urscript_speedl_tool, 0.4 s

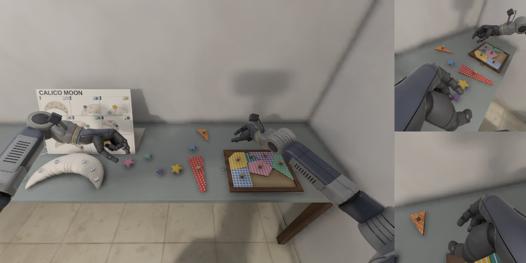R 172 498 530, -63 72 30, 43 0 90, 18, tips 15 24 124, 15 70 126, 6 44 74, -10 40 66, -21 39 59. L -262 428 363, 62 63 -47, -60 0 -80, 17, tips 15 -24 124, 15 -69 125, 6 -44 74, -10 -40 66, -22 -39 59. Base. Head 0 41. Camera 1359, 0 66 75, 100 0 0

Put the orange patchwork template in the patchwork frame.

speedl(in_tool([0.086, 0.045, 0.104, -0.47, 0.00, 0.49]), a=5) # right
rq_move(207) # right
set_thumb([0.000, 0.000, 0.000]) # right
set_index([0.000, 0.000, 0.000]) # right
set_middle([0.000, 0.000, 0.000]) # right
set_ring([0.000, 0.000, 0.000]) # right
set_little([0.000, 0.000, 0.000]) # right
speedl(in_tool([-0.001, 0.000, 0.000, 0.00, 0.00, 0.00]), a=5) # left
rq_move(211) # left
set_thumb([0.000, 0.000, 0.000]) # left
set_index([0.000, 0.000, 0.000]) # left
set_middle([0.000, 0.000, 0.000]) # left
set_ring([0.000, 0.000, 0.000]) # left
set_little([0.000, 0.000, 0.000]) # left
set_base([0.000, 0.000, 0.000])
set_head([0.00, 0.00])
